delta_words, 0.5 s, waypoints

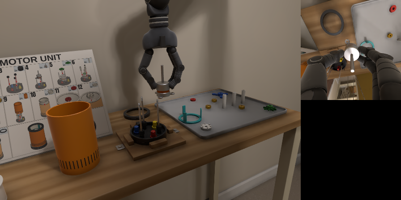R 29 164 652, 1 100 0, 99 -1 16, 37, tips 0 -30 176, 15 29 178, -15 29 178. Base. Camera 307, -2 32 95, 100 7 0

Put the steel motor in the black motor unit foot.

R left 58 up 48 near 126 cw 14 close 15t500518494i500485496m500485496
